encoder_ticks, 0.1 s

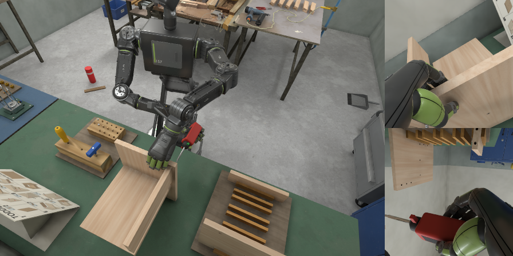R joints 59 -3 -91 81 -54 -46 -35, 529 220 1045, 74 18 65, 23 84 -49, 36, tips 13 17 125, 21 68 125, 4 69 125, -13 69 122, -28 68 109. L joints 103 22 -99 54 96 -51 23, 701 113 1085, 5 -19 -98, -97 22 -9, 11, tips 17 -36 122, 20 -62 125, 5 -62 126, -12 -62 122, -27 -62 110. Torso joints 416. Base. Camera 1086 289 1778, -63 -8 -77, -19 98 6
2714,2017,1015,2970,1438,1523,1651,36,13,17,125,21,68,125,4,69,125,-13,69,122,-28,68,109,3222,2304,922,2665,3143,1466,2314,11,17,-36,122,20,-62,125,5,-62,126,-12,-62,122,-27,-62,110,416,0,0,2048

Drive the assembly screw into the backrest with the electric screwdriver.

2717,2017,1021,2958,1433,1527,1667,21,21,58,111,20,49,119,4,59,122,-12,64,121,-28,64,109,3208,2306,906,2672,3135,1461,2336,0,23,-80,94,20,-32,111,5,-45,119,-12,-54,120,-27,-56,109,416,0,0,2048
